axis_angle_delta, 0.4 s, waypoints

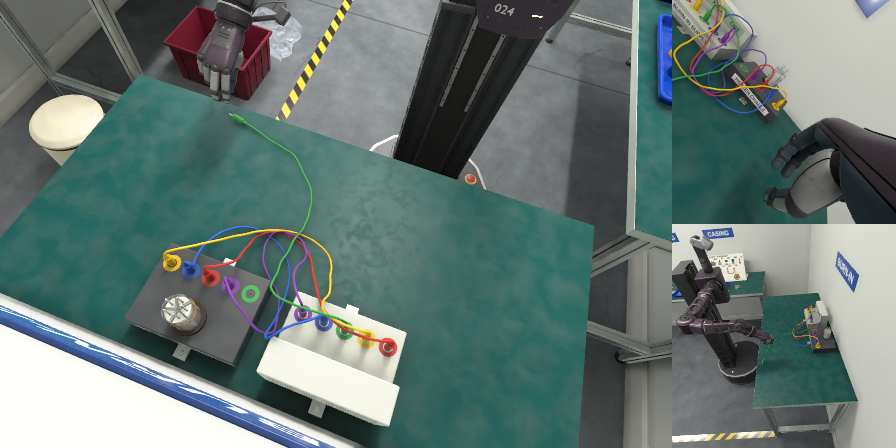R 382 -507 153, 17 -13 -98, 98 -5 18, 17, tips 12 25 104, 20 54 106, 5 54 105, -8 34 55, -18 33 50. Base. Camera 876 -210 713, -44 -5 -90, -23 97 6

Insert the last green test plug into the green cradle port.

position: -6.1 -5.5 -10.0; rotation: 0.39 0.77 -0.50 12.8; gripper: 1.7; thumb: 0.0 0.0 0.0; index: 0.0 0.1 0.0; middle: 0.0 0.0 0.0; ring: 0.0 0.0 0.0; little: 0.0 0.0 0.0
base: 0.0 0.0 0.0
